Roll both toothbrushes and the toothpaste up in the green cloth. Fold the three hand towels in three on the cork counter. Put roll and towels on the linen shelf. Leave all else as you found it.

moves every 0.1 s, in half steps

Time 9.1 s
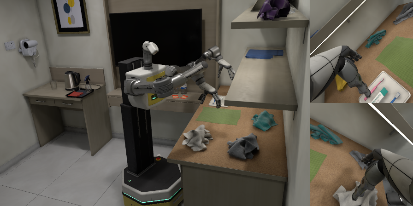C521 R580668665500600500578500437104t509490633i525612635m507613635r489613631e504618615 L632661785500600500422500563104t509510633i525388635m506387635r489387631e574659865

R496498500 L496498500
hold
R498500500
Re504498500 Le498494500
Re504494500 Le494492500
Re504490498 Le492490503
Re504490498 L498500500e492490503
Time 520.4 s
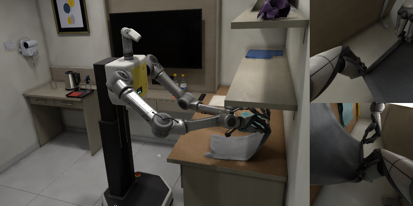C521 R637679579581547466547480586000t519552631i526558635m505559636r489550630e498653567 L657679627565562456449578535000t518455635i526443636m506441635r489449631e544678711

Rt502522488 Lt504466483
Rt502522488 Lt504466483
Rt502522488 Lt504466483
Rt502522488 Lt504466483
Rt502522488 Lt504466483
R498502502t502522488 L496500504t504466483
R500512500500498504500t502522488 L494508504502498502500t504466483
R502524500499498508500t502522488 L492522505504494506500t504466483
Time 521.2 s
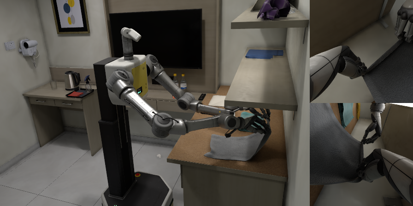C521 R637680579581548467547481586000t519552631i526558635m505559636r489550630e498652567 L657680627565563456448578536000t518455635i526443636m506441635r489449631e544678711

R504536498499498512500t502522488 L490534505505490510500t504466483
R502544500499496516500t502522488 L486544503507490512500t504466483
R502542498497494518500t502522488e544420503 L486542505507488514500t504466483
R500534494497496518500t502522488e547416509 L484534507509488513500t504466483
R494522496497496518500t502522488e539428511 L481522507509490513500t504466483e507498510
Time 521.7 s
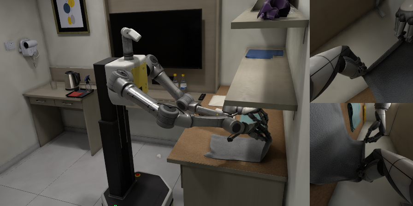C521 R639691578576557469545487588000t519552631i526558635m505559636r489550630e506638567 L654690627562570465439571534000t518455635i526443636m506441635r489449631e542680710

R482510503499494518500t502522488e527448508 L477514508507492514500t504466483e509498515
R473504512499492520500t502522488e512470503 L475508510507492516500t504466483
R469502512500494522500t502522488e504486500 L471506508509494515500t504466483
R467506513500494522500t502522488e502496500 L467506509509494515500t504466483e511496515
R467508513500492522500t502522488 L467510509509494517500t504466483e518492521
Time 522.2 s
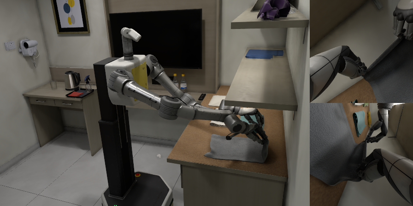C521 R634695579567569472542496591000t519552631i527558635m505559636r489550629e509629566 L647695629554581475427559535000t518455635i526443637m506441635r489449631e543681715

R467508513500492522500t502522488 L465512511507492518500t504466483e520490521
R465510511500492522500t502522488 L465512511507492518500t504466483e517490519
R465514511501492520500t502522488 L463514509507492518500t504466483e517488517
R465518511501492520500t502522488 L465516509507494518500t504466483e515490511
R465520511501492520500t502522488 L465520511507494518500t504466483e506494502
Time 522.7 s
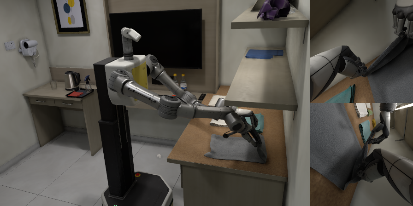C521 R626700581555580477535503594000t519552631i527558635m505559636r489549629e508628565 L638699631542589484417545533000t518455635i526443637m506441635r489449631e546679720

R465520511501492520500t502522488 L467522511507492519500t504466483e499498492
R465524511501492518500t502522488 L467524509508492521500t504466483e499496488
R465528511501492518500t502522488 L468526506508494521500t504466483e510490493
R469528510501492516500t502522488 L472524506507494519500t504466483e514486497
R471526510503494514500t502522488 L477524508507494519500t504466483e510490493
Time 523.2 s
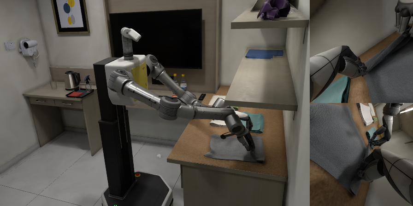C521 R618706583545587481529506596000t519552631i527558635m505559636r489549629e508629566 L630706633528595491409530530000t518455635i526443637m506441635r489449631e547679721

R473522508503494512500t502522488 L477524508507496519500t504466483
R475518508501494510500t502522488 L478518506505498518500t504466483
R479514508501496508500t502522488 L480512505505498514500t504466483
R484510505500498506500t502522488 L486508505503498510500t504466483
Rt502522488 Lt504466483
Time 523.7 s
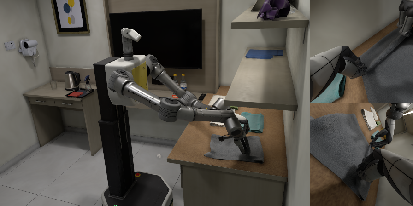C521 R612712584538591484523507597000t519552631i527558635m505559636r489549629e508632567 L624711635514599496405514528000t518455635i526443637m506441635r489449631e546679719

R496498502t502522488 L498500502t504466483
Rt502522488 Lt504466483
Rt502522488 L498498502t504466483
Rt502522488 Lt504466483
Rt502522488 Lt504466483
R496496502t502522488 L498498504t504466483
Rt502522488 L498498506t504466483
